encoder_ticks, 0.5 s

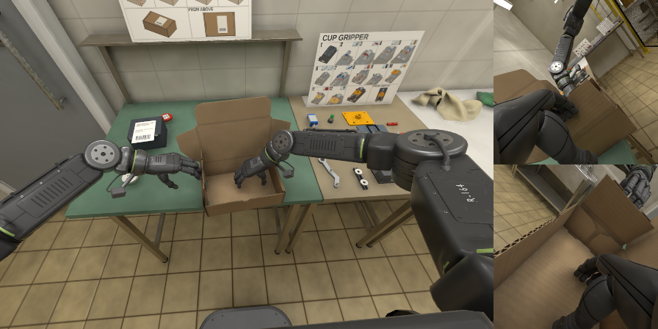R joints 77 30 -105 79 118 -41 -62, 511 -49 864, 1 1 -100, -3 100 1, 68, tips 13 -1 104, 18 80 105, 4 80 105, -11 80 102, -24 81 90. L joints 39 55 -48 103 110 -54 -58, 468 141 963, 6 -36 -93, -16 92 -36, 62, tips 13 -2 104, 18 -76 105, 4 -77 105, -10 -77 102, -23 -78 91. Torso joints 772. Base. Camera 127 -5 1437, 63 -5 -77, -7 -100 0
2919,2391,852,2948,3389,1577,1343,68,13,-1,104,18,80,105,4,80,105,-11,80,102,-24,81,90,2487,2674,1502,3222,3296,1437,1387,62,13,-2,104,18,-76,105,4,-77,105,-10,-77,102,-23,-78,91,772,0,0,2048

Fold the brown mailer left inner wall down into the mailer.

2912,2382,846,2935,3386,1577,1344,74,16,-1,105,18,79,105,1,91,105,-11,80,102,-24,80,90,2562,2627,1453,3207,3247,1398,1438,62,13,-2,104,18,-77,105,2,-78,106,-10,-77,102,-23,-78,91,771,0,0,2048
